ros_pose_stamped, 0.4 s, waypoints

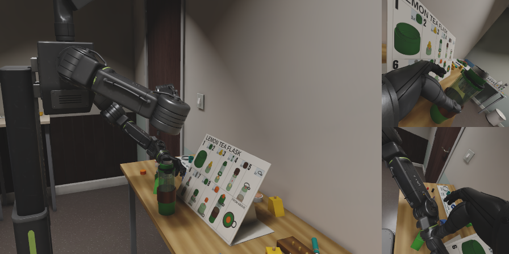R 402 -10 263, -18 15 -97, 67 75 -1, 70, tips 12 -2 105, 20 81 105, 5 81 105, -8 34 55, -18 33 50. L 381 -152 134, -52 -82 -24, -84 54 0, 77, tips 13 6 104, 20 -84 105, 5 -84 105, -8 -33 55, -18 -33 50. Base. Camera -9 -1190 586, 40 88 -24, 91 -41 2
right_pose: {position: {x: 0.4015, y: -0.0098, z: 0.2627}, orientation: {x: -0.354, y: -0.928, z: -0.038, w: 0.111}}
right_gripper: {position: 0.0703}
right_thumb: {thumb_x: 0.0122, thumb_y: -0.0022, thumb_z: 0.1047}
right_index: {index_x: 0.0199, index_y: 0.0806, index_z: 0.1055}
right_middle: {middle_x: 0.0055, middle_y: 0.0808, middle_z: 0.1052}
right_ring: {ring_x: -0.0081, ring_y: 0.0342, ring_z: 0.0552}
right_little: {little_x: -0.0180, little_y: 0.0330, little_z: 0.0495}
left_pose: {position: {x: 0.3809, y: -0.1522, z: 0.1343}, orientation: {x: 0.379, y: -0.689, z: 0.297, w: 0.542}}
left_gripper: {position: 0.0772}
left_thumb: {thumb_x: 0.0129, thumb_y: 0.0056, thumb_z: 0.1044}
left_index: {index_x: 0.0198, index_y: -0.0842, index_z: 0.1054}
left_middle: {middle_x: 0.0054, middle_y: -0.0842, middle_z: 0.1052}
left_ring: {ring_x: -0.0080, ring_y: -0.0333, ring_z: 0.0554}
left_little: {little_x: -0.0179, little_y: -0.0331, little_z: 0.0500}
base: {forward: 0.0000, left: 0.0000, turn_left: 0.000}

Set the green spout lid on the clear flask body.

right_pose: {position: {x: 0.4049, y: 0.0057, z: 0.2467}, orientation: {x: -0.339, y: -0.935, z: -0.030, w: 0.099}}
right_thumb: {thumb_x: 0.0123, thumb_y: -0.0022, thumb_z: 0.1048}
right_index: {index_x: 0.0200, index_y: 0.0806, index_z: 0.1055}
right_middle: {middle_x: 0.0055, middle_y: 0.0809, middle_z: 0.1052}
right_ring: {ring_x: -0.0082, ring_y: 0.0341, ring_z: 0.0552}
right_little: {little_x: -0.0180, little_y: 0.0329, little_z: 0.0490}
left_pose: {position: {x: 0.3809, y: -0.1514, z: 0.1344}, orientation: {x: 0.379, y: -0.689, z: 0.296, w: 0.542}}
left_gripper: {position: 0.0777}
left_thumb: {thumb_x: 0.0128, thumb_y: 0.0058, thumb_z: 0.1044}
left_middle: {middle_x: 0.0054, middle_y: -0.0840, middle_z: 0.1052}
left_ring: {ring_x: -0.0080, ring_y: -0.0335, ring_z: 0.0551}
left_little: {little_x: -0.0177, little_y: -0.0332, little_z: 0.0496}
base: {forward: 0.0000, left: 0.0001, turn_left: 0.000}
